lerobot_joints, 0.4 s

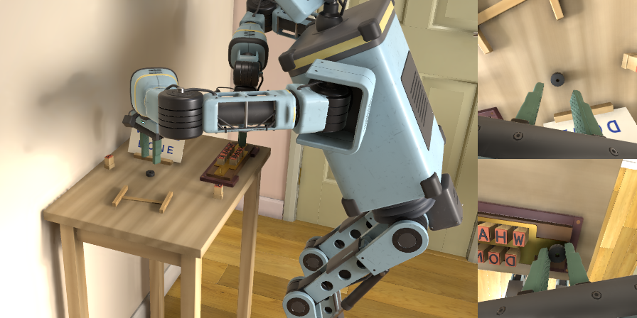R joints 127 18 -109 124 -94 72 -96, 348 -39 39, 1 0 -100, 36 -93 0, 23. L joints 122 39 -100 98 -90 81 120, 532 197 61, 1 0 -100, 88 -47 1, 39. Torso joints 379. Base. Camera -130 1587 863, 25 -85 -46, -95 -31 5
{"right_j1.pos": 126.7, "right_j2.pos": 18.2, "right_j3.pos": -109.1, "right_j4.pos": 123.9, "right_j5.pos": -93.7, "right_j6.pos": 72.0, "right_j7.pos": -95.9, "right_grip.pos": 21, "left_j1.pos": 121.5, "left_j2.pos": 39.3, "left_j3.pos": -100.3, "left_j4.pos": 97.9, "left_j5.pos": -89.8, "left_j6.pos": 80.8, "left_j7.pos": 120.3, "left_grip.pos": 36, "t1.pos": 379.0, "forward.pos": 0.0, "left.pos": 0.0, "turn_left.pos": 0.0}

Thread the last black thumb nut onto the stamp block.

{"right_j1.pos": 126.5, "right_j2.pos": 17.9, "right_j3.pos": -109.4, "right_j4.pos": 124.6, "right_j5.pos": -94.4, "right_j6.pos": 72.1, "right_j7.pos": -94.7, "right_grip.pos": 17, "left_j1.pos": 121.5, "left_j2.pos": 39.4, "left_j3.pos": -100.2, "left_j4.pos": 98.0, "left_j5.pos": -89.8, "left_j6.pos": 80.8, "left_j7.pos": 120.4, "left_grip.pos": 36, "t1.pos": 378.9, "forward.pos": 0.1, "left.pos": 0.0, "turn_left.pos": 0.0}
